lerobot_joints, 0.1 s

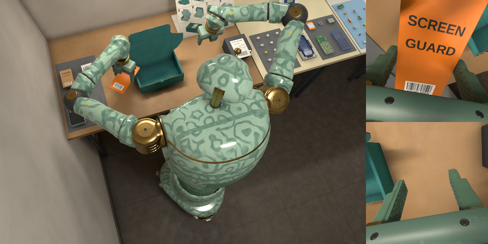R joints 132 35 -120 109 -102 78 -137, 511 -158 1002, 21 2 -98, 5 -100 -1, 60. L joints 91 48 -85 102 127 -121 50, 486 261 914, -9 10 -99, -71 -71 0, 78. Torso joints 276. Base. Camera -213 252 2046, 32 -15 -93, -32 -95 4
{"right_j1.pos": 131.6, "right_j2.pos": 34.8, "right_j3.pos": -120.4, "right_j4.pos": 109.1, "right_j5.pos": -102.2, "right_j6.pos": 78.5, "right_j7.pos": -136.8, "right_grip.pos": 54, "left_j1.pos": 91.4, "left_j2.pos": 48.2, "left_j3.pos": -84.6, "left_j4.pos": 101.8, "left_j5.pos": 126.5, "left_j6.pos": -120.9, "left_j7.pos": 49.8, "left_grip.pos": 71, "t1.pos": 276.1, "forward.pos": 0.0, "left.pos": 0.0, "turn_left.pos": 0.0}

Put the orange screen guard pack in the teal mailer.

{"right_j1.pos": 131.6, "right_j2.pos": 34.9, "right_j3.pos": -120.4, "right_j4.pos": 109.1, "right_j5.pos": -102.2, "right_j6.pos": 78.4, "right_j7.pos": -136.8, "right_grip.pos": 54, "left_j1.pos": 91.4, "left_j2.pos": 42.4, "left_j3.pos": -84.6, "left_j4.pos": 101.0, "left_j5.pos": 126.1, "left_j6.pos": -121.9, "left_j7.pos": 45.9, "left_grip.pos": 65, "t1.pos": 276.1, "forward.pos": 0.0, "left.pos": 0.0, "turn_left.pos": 0.0}
